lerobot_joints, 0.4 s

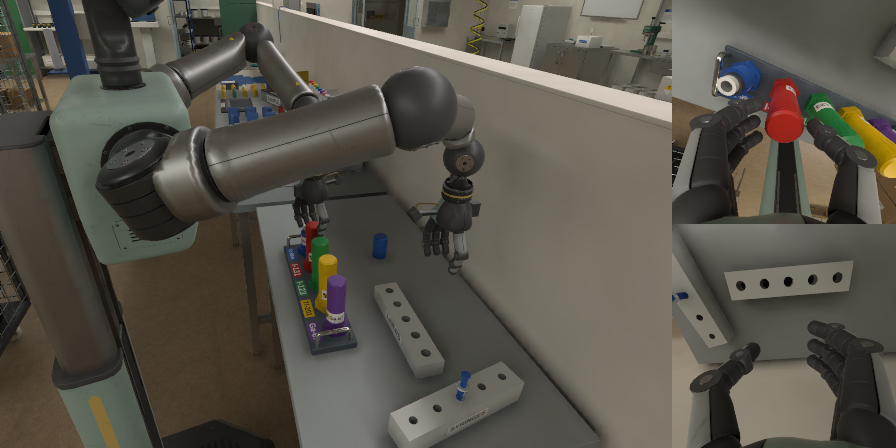R joints 112 25 -123 80 -71 24 63, 619 -203 220, 0 0 -100, 17 98 0, 55, tips 0 -37 145, 23 35 146, 0 35 147, -23 35 147. L joints 113 28 -123 121 -62 7 -83, 442 133 163, 1 1 -100, 15 -99 0, 54, tips 0 36 145, 23 -31 147, 0 -35 146, -23 -33 146. Torso joints 828. Base. Camera 85 -775 721, 37 79 -49, 91 -41 2
{"right_j1.pos": 112.1, "right_j2.pos": 25.1, "right_j3.pos": -122.7, "right_j4.pos": 80.2, "right_j5.pos": -70.6, "right_j6.pos": 23.5, "right_j7.pos": 63.4, "right_grip.pos": 44, "right_thumb_x.pos": 0.0, "right_thumb_y.pos": -37.4, "right_thumb_z.pos": 144.7, "right_index_x.pos": 23.0, "right_index_y.pos": 35.1, "right_index_z.pos": 146.1, "right_middle_x.pos": 0.0, "right_middle_y.pos": 35.3, "right_middle_z.pos": 146.7, "right_ring_x.pos": -23.0, "right_ring_y.pos": 35.0, "right_ring_z.pos": 146.6, "left_j1.pos": 113.4, "left_j2.pos": 28.1, "left_j3.pos": -122.9, "left_j4.pos": 120.5, "left_j5.pos": -61.8, "left_j6.pos": 6.7, "left_j7.pos": -83.0, "left_grip.pos": 43, "left_thumb_x.pos": 0.0, "left_thumb_y.pos": 36.2, "left_thumb_z.pos": 144.6, "left_index_x.pos": 23.0, "left_index_y.pos": -30.7, "left_index_z.pos": 146.5, "left_middle_x.pos": 0.0, "left_middle_y.pos": -35.4, "left_middle_z.pos": 146.4, "left_ring_x.pos": -23.0, "left_ring_y.pos": -32.8, "left_ring_z.pos": 146.2, "t1.pos": 827.5, "forward.pos": 0.0, "left.pos": 0.0, "turn_left.pos": 0.0}

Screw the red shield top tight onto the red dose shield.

{"right_j1.pos": 112.0, "right_j2.pos": 25.1, "right_j3.pos": -122.7, "right_j4.pos": 80.2, "right_j5.pos": -70.6, "right_j6.pos": 23.5, "right_j7.pos": 63.4, "right_grip.pos": 43, "right_thumb_x.pos": 0.0, "right_thumb_y.pos": -37.2, "right_thumb_z.pos": 144.6, "right_index_x.pos": 23.0, "right_index_y.pos": 35.7, "right_index_z.pos": 146.1, "right_middle_x.pos": 0.0, "right_middle_y.pos": 34.9, "right_middle_z.pos": 146.7, "right_ring_x.pos": -23.0, "right_ring_y.pos": 35.1, "right_ring_z.pos": 146.9, "left_j1.pos": 110.2, "left_j2.pos": 29.9, "left_j3.pos": -119.0, "left_j4.pos": 120.2, "left_j5.pos": -65.5, "left_j6.pos": 5.5, "left_j7.pos": -37.5, "left_grip.pos": 31, "left_thumb_x.pos": 0.0, "left_thumb_y.pos": 28.6, "left_thumb_z.pos": 144.7, "left_index_x.pos": 23.0, "left_index_y.pos": -23.2, "left_index_z.pos": 146.5, "left_middle_x.pos": 0.0, "left_middle_y.pos": -27.6, "left_middle_z.pos": 146.5, "left_ring_x.pos": -23.0, "left_ring_y.pos": -26.5, "left_ring_z.pos": 146.2, "t1.pos": 828.0, "forward.pos": 0.0, "left.pos": -0.1, "turn_left.pos": 0.0}
